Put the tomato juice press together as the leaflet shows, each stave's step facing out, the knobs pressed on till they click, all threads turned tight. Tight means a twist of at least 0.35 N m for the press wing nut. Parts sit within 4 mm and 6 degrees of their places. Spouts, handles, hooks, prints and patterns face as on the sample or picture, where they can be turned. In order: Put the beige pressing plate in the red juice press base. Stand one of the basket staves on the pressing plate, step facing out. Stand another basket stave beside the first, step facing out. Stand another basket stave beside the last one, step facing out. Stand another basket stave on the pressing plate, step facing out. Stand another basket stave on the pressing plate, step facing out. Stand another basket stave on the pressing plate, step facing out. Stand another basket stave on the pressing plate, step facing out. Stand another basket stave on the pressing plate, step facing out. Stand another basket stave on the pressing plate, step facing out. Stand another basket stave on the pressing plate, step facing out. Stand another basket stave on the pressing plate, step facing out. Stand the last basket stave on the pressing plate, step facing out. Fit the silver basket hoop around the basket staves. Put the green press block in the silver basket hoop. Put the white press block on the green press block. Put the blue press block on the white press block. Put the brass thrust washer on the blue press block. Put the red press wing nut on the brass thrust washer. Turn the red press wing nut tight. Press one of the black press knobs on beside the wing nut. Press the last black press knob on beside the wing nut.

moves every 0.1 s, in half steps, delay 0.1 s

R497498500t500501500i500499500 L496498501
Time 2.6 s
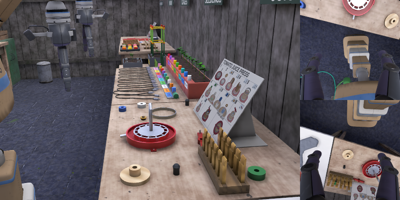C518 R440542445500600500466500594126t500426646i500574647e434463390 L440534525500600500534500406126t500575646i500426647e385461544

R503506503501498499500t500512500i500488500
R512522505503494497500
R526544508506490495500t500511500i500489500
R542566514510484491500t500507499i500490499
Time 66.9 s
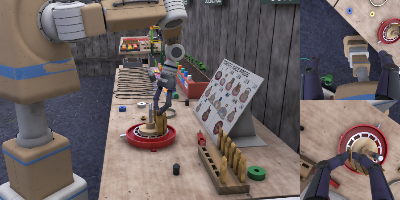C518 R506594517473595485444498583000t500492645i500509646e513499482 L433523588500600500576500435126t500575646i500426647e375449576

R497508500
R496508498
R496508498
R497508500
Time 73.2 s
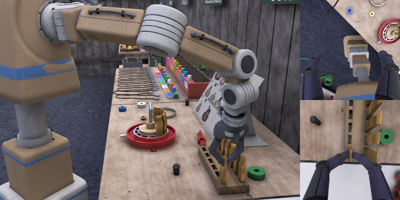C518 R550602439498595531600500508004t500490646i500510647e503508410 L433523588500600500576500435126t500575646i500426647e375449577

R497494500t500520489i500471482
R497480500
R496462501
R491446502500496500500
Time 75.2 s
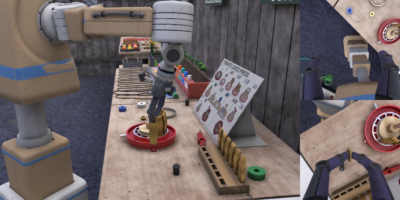C518 R498585483473595513540499591000t500491645i500508646e511504423 L433523588500600500576500435126t500575646i500426647e376449577

R479496599501456501500
R497502586503462500500
R507512564503470500500
R513526547501474499500
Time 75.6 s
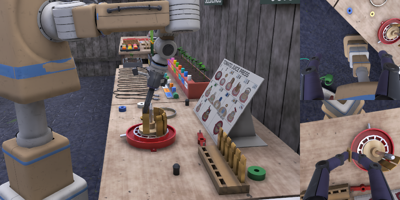C518 R493585504470595504509499600000t500491645i500508646e518501450 L433524588500600500576500435126t500575646i500426647e376449577

R516536536501476499500
R515530529501486499500
R516518526
R508506515
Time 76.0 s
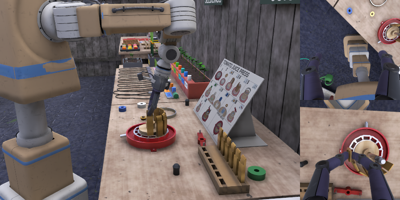C518 R497592512469595499492498600000t500491645i500508646e518503463 L433523588500600500576500435126t500575646i500426647e376449577

R501500504
hold
hold
hold
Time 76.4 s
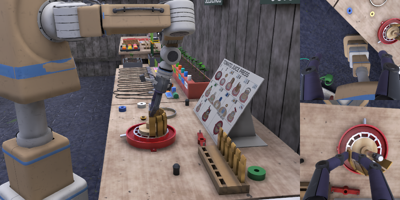C518 R499594515469595500492498600000t500491645i500508646e518504466 L433523588500600500576500435126t500575646i500426647e375449577

hold
R496498498
R496500498
R494502500
R494506500
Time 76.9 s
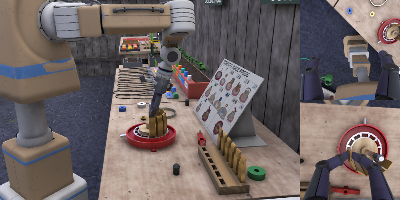C518 R498594514470595500492498600000t500491645i500508646e518504465 L433523588500600500576500435126t500575646i500426647e375449577

R497508500
R497508500
R497508500
R497508500
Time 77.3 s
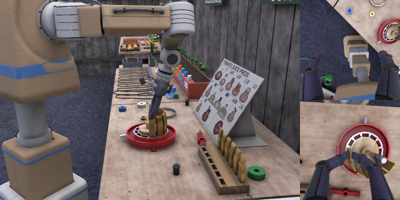C518 R498596515469595500492498600000t500491645i500508646e518506466 L433523588500600500576500435126t500575646i500426647e376449577

R496508498
R496508498t500514493i500479489
R497504500t500504498i500494497
R497502500t500499500i500501500
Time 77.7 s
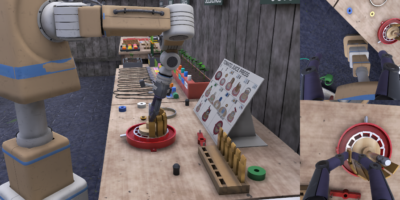C518 R498599515469595500492498600001t500491645i500508646e517507466 L433523588500600500576500435126t500575646i500426647e375449577

Rt500497500i500503500
Rt500496500i500504500
hold
Ri500503500
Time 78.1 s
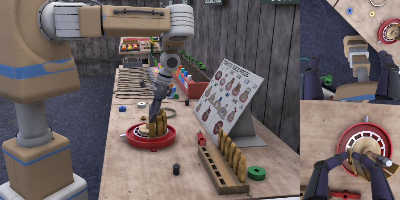C518 R498599515470595500492498600008t500487645i500512646e517507466 L433523588500600500576500435126t500575646i500426647e375449577

Ri500503500
R497492500t500498500i500503500
R497478500t500497501
R499460499500496500500
R506446495506486497500
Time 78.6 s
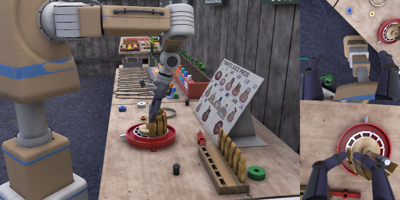C518 R498597515470595500493498600014t500485645i500515646e518506466 L433523588500600500576500435126t500575646i500426647e376449577

R518440490513478496500i500501500e503460473
R533452483516468494500
R551468479519460491500
R568484471522454488500
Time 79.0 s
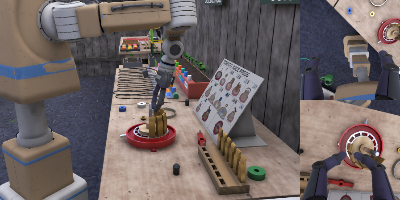C518 R503587513472596503477490597016t500483646i500516646e518499460 L433523588500600500576500435126t500575646i500426647e376449577

R580496466525448486500
R587500465525442483500
R588500464524442481500
R591498464524440479500
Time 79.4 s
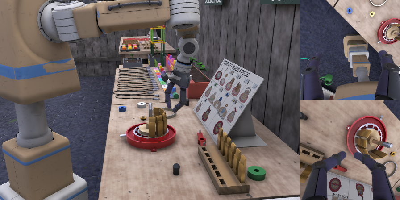C518 R520586506479597511441478578017t500483646i500516646e518498450 L434523588500600500576500435126t500575646i500426647e376449577

R588500464522440477500
R590500462523440474500
R590500462520440471500
R581502467516446473500
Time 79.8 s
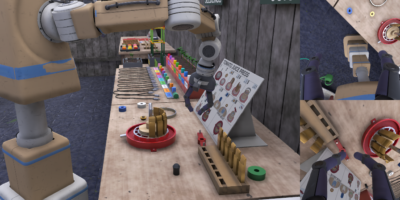C518 R541586498487597521411479540017t500483646i500516646e517498443 L433523588500600500576500435126t500575646i500426647e375449577

R571508471514450474500
R555522477512456478500e505524506
R538536482510464481500
R520542490505478488500
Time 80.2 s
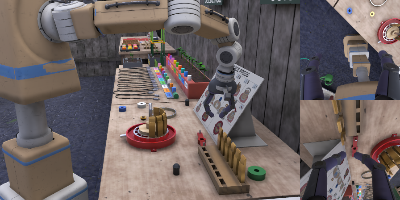C518 R557589492495596529400494502017t500483646i500516646e517501442 L433523588500600500576500435126t500575646i500426647e375449577

R507534496502492493500
R497516500502498496500
hold
hold
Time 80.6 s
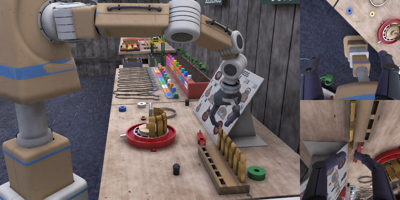C518 R561597491497595531400500492017t500483646i500516646e518505443 L434523588500600500576500435126t500575646i500426647e375449577

R497496500
hold
hold
R494508500
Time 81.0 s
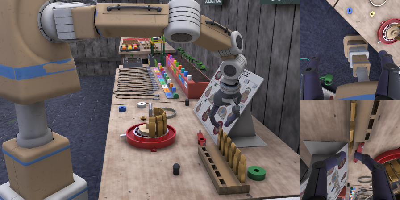C518 R561597491498595531400500492017t500483646i500516646e518505443 L433523588500600500576500435126t500575646i500426647e375449577

R494518500t500505500i500496500
R496522501
R496520501t500505500
R497510500t500505500i500496500
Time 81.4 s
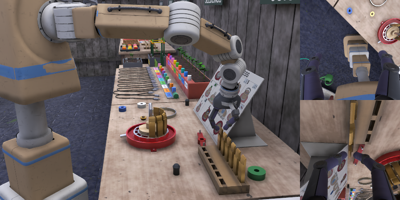C518 R561601491498595531400500492011t500487646i500514646e518507444 L433523588500600500576500435126t500575646i500426647e375449577

R497500500t500505500i500496500
Rt500505500i500496500
Rt500501500i500499500
Rt500508496i500487494
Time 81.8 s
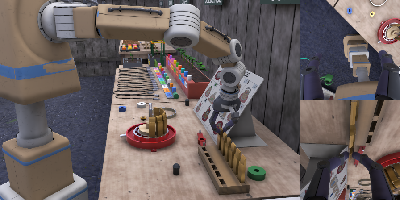C518 R561602491498595531400500492004t500491646i500512647e518508445 L433523588500600500576500435126t500575646i500426647e375449577

Rt500515491i500476487
Rt500520488i500470482
hold
hold
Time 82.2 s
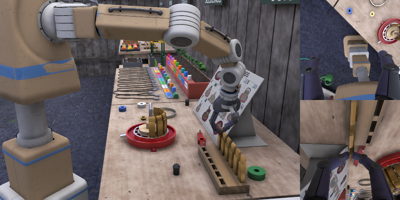C518 R561603491498595531400500492000t500493645i500510646e518508445 L433523588500600500576500435126t500575646i500426647e375449577

hold
R496496498
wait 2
R496478498
R494458500500502500500
R491440505500506500500
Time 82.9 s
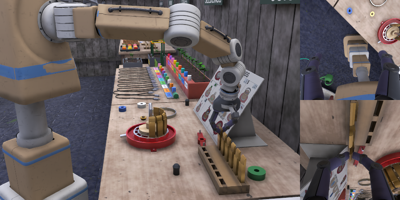C518 R561601491498595531400500492000t500493645i500510646e518507444 L433523588500600500576500435126t500575646i500426647e375449577

R486432515500512500500
R479440530500520500500
R468458545499526501500
R454476563499534501500
